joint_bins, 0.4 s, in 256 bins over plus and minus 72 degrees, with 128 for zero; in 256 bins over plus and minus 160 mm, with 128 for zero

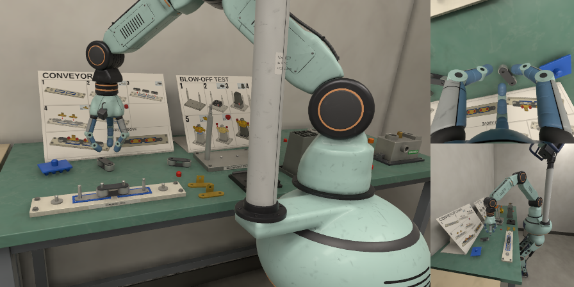R joints -45 41 82 -7 52 2, 402 414 90, 1 0 -100, 68 74 1, 38, tips 0 -27 146, 23 13 146, -24 13 146. Torso joints 290. Base. Camera -490 492 394, 86 -40 -31, -40 -91 7

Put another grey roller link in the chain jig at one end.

134 144 103 131 137 70 68 128 128 128 128 128 128 128 128 128 128 128 128 128
